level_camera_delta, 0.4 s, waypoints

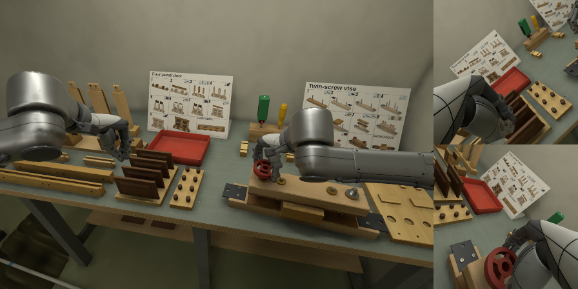R 145 439 457, 0 100 0, -30 0 95, 71, tips 12 8 134, 26 94 135, 7 94 135, -11 45 62. L -251 362 425, 0 100 0, -32 0 -95, 0, tips 18 -45 134, 26 -55 135, 6 -53 135, -11 -45 65. Base. Head -1 37. Camera 1415, 0 61 79, 100 0 0

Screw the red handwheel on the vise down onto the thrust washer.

R501500501500404500504t499498500i500502500m500503500r500499506 L500500501500501500500t500497499i499502499m500500500r500500500 B500500500 E499500
